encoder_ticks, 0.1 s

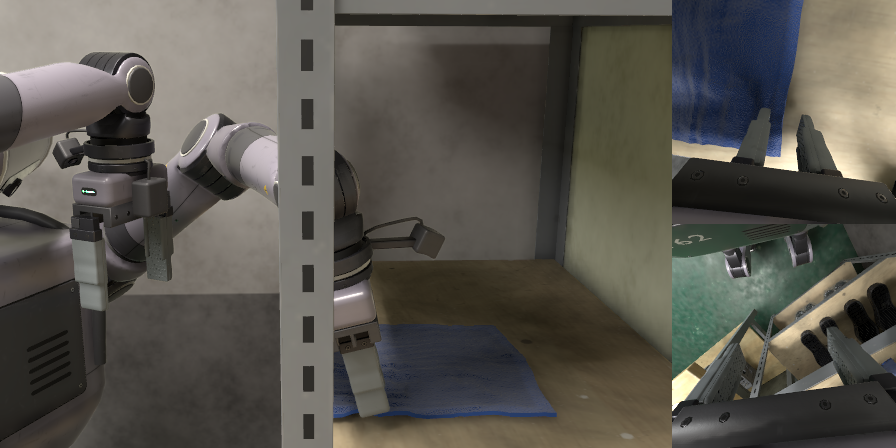R joints 139 0 -88 83 -41 97 -93, 274 51 1060, 0 0 -100, 0 100 0, 94. L joints 129 -3 -126 54 -52 89 69, 545 71 983, 19 18 -97, 45 -89 -8, 32. Torso joints 212. Camera 796 -557 1317, -41 88 -24, 91 42 0
3631,2050,1048,2988,1579,3151,986,94,3521,2016,613,2658,1452,3056,2833,32,212

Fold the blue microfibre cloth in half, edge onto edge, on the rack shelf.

3631,2050,1048,2988,1579,3151,986,94,3524,2028,607,2694,1445,3035,2854,32,212
